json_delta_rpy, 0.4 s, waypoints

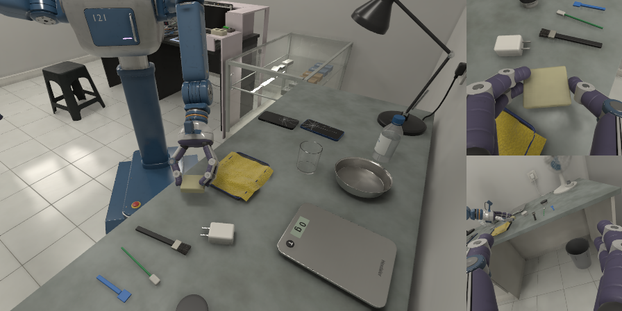R 576 -310 950, 68 72 -11, 64 -67 -37, 126, tips 0 -75 146, 12 74 147, -12 74 147. L 732 223 868, 75 -15 -64, -29 -95 -12, 50, tips 0 38 146, 12 -25 146, -12 -33 147. Camera 1218 226 1316, -77 15 -61, 18 98 2

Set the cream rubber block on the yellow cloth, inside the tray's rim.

{"right": {"position": {"x": -0.4, "y": -0.2, "z": -0.2}, "index": {"index_x": 0.0, "index_y": -0.1, "index_z": 0.0}, "middle": {"middle_x": 0.0, "middle_y": -0.1, "middle_z": 0.0}}, "left": {"position": {"x": -16.7, "y": 48.2, "z": 0.5}, "rotation": {"roll": -0.2, "pitch": 0.1, "yaw": -17.9}, "grip": 0.25, "thumb": {"thumb_x": 0.0, "thumb_y": -11.0, "thumb_z": -2.1}, "index": {"index_x": 0.0, "index_y": 3.0, "index_z": -1.0}, "middle": {"middle_x": 0.0, "middle_y": 12.3, "middle_z": -3.2}}}
